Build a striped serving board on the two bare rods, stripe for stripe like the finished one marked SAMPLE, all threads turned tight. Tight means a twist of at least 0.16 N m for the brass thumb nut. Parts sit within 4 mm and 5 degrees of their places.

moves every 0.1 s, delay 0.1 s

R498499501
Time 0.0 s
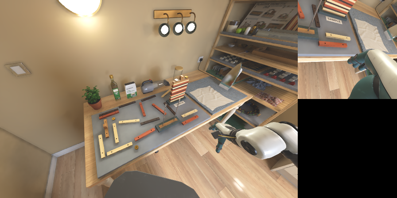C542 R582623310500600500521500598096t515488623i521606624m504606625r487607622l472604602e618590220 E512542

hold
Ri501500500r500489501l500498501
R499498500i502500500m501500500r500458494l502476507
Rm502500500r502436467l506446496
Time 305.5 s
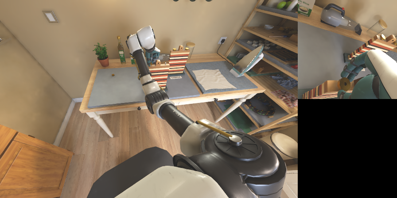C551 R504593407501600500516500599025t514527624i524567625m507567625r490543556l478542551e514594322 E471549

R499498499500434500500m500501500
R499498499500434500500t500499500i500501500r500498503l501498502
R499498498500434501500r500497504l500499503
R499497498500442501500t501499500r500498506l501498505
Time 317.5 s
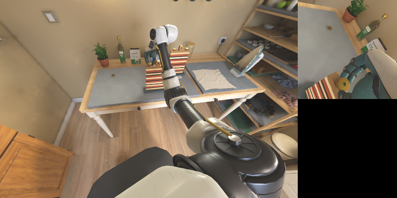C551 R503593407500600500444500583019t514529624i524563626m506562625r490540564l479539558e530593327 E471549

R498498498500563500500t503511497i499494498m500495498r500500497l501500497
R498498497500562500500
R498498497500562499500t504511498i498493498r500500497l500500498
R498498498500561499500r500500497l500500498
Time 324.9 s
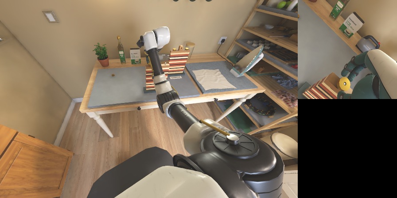C551 R503594407502600500449501586028t514526624i524569626m506568625r491540560l478539554e528594326 E471549

R499497498500445501500l501499503
R500496498500458502500t501505500i500494500m501495500r499500505l500500504
R499497498500474501500
R500497499499485501500i500493500m500495500
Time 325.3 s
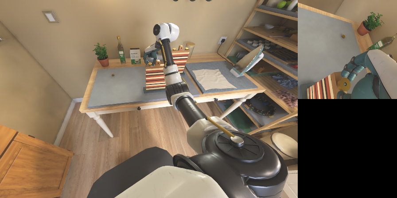C551 R503593407500600501409500542022t515528624i524565626m507565625r490540565l479539559e534584331 E471549

Rt500499500i499498499m500495500r500500501
R500498498500498500500t500504499i499497499m500499499
Rt500509497i499495498m500498498r500500498l501500498
Rt501513496i499493498m500497498r500500497
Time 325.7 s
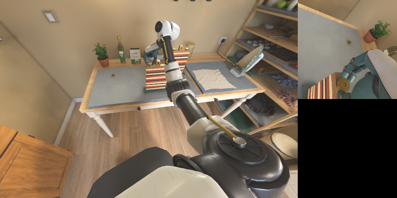C551 R503593407500600500407500537020t515528624i524564626m506563625r490540566l479539559e534583332 E471549

Rt501512497l501500497
R500498498500508500500r500500497
R500498498500525500500m500496498r500500497l501500498
R500498498500542500500l501500498
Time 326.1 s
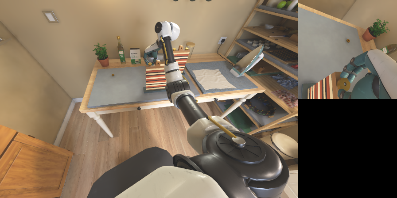C551 R503593407500600500412500548019t514530624i524564626m507564625r490540562l479539556e534586330 E471549

R500498498500555500500m499495498r500500497l500500498
R499498498500561500500
R499498498500563500500t502510498r500501497l500500498
R499498498500564499500
